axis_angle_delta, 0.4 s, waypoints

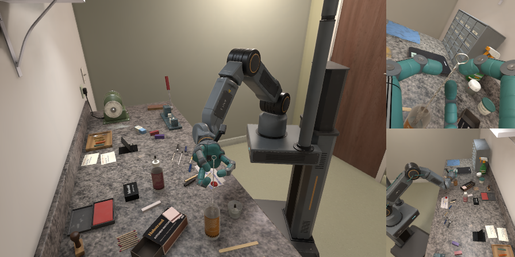R 335 685 211, -16 99 2, 99 16 -2, 25, tips 0 -21 133, 18 10 133, -18 10 132. Camera 301 1149 559, 15 -90 -42, -99 -14 -4

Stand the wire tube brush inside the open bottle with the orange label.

position: 0.6 -3.8 1.1; rotation: -0.32 -0.61 0.73 0.2; gripper: 2.6; thumb: 0.0 0.0 0.0; index: 0.0 0.0 0.0; middle: 0.0 0.0 0.0
